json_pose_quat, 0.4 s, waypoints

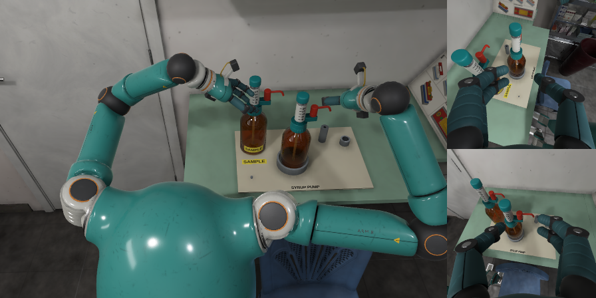R 379 -389 1250, 75 24 -61, 30 -95 -1, 53, tips 0 -36 145, 12 35 146, -12 35 146. L 384 -154 1218, 28 -72 -64, -93 -36 1, 41, tips 0 30 145, 12 -29 147, -12 -29 147. Base. Camera -414 -186 1880, 68 10 -73, 11 -99 -3
{"right": {"position": [0.379, -0.389, 1.250], "rotation": [0.070, -0.887, -0.136, -0.436], "gripper": 0.053, "thumb": [0.000, -0.036, 0.145], "index": [0.012, 0.035, 0.146], "middle": [-0.012, 0.035, 0.146]}, "left": {"position": [0.384, -0.154, 1.218], "rotation": [0.241, 0.748, -0.510, 0.349], "gripper": 0.041, "thumb": [0.000, 0.030, 0.145], "index": [0.012, -0.029, 0.147], "middle": [-0.012, -0.029, 0.147]}, "base": [0.000, 0.000, 0.000]}

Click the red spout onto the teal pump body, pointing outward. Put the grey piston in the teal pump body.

{"done": true}
